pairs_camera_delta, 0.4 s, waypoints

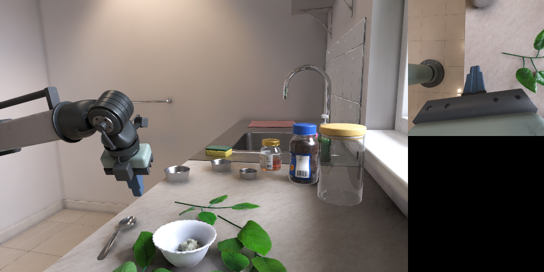R -154 124 678, 8 76 64, 99 -1 -11, 0. Camera 288, -4 -98 -17

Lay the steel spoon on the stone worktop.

position x=-7 y=-1 z=-62 rotation rx=+2.0 ry=+0.2 rz=-0.3 grip=+38
